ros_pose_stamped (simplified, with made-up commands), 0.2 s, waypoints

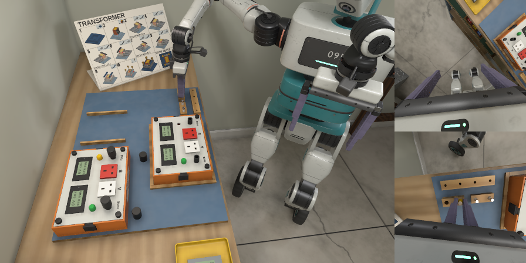R 191 -514 52, 0 0 -100, 94 34 0, 16. L 440 22 293, 0 0 -100, 0 -100 0, 128. Base. Camera 1001 -63 771, -63 -29 -72, -45 89 4
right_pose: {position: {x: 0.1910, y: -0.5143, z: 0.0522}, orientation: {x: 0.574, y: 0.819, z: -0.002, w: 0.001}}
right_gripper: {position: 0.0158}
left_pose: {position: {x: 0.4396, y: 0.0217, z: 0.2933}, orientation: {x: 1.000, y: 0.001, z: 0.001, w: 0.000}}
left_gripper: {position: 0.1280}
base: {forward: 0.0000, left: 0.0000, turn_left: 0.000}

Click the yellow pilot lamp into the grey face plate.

right_pose: {position: {x: 0.1918, y: -0.5138, z: 0.0766}, orientation: {x: 0.574, y: 0.819, z: -0.002, w: 0.001}}
right_gripper: {position: 0.0074}
base: {forward: 0.0002, left: 0.0000, turn_left: 0.000}
